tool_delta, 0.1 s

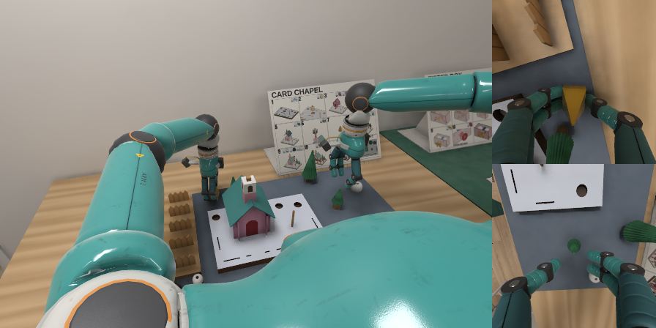R 263 483 606, 0 100 0, -23 0 97, 38, tips 0 -28 145, 12 27 147, -12 27 147. L -121 580 666, -1 100 -1, 9 1 100, 28, tips 0 23 145, 12 -23 147, -12 -23 146. Base. Camera 1429, -1 58 82, 100 3 0

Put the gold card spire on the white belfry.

R500500500500500500499t500500500i500501500m500501500 L500500477500500498485t500485495i500511497m500511497
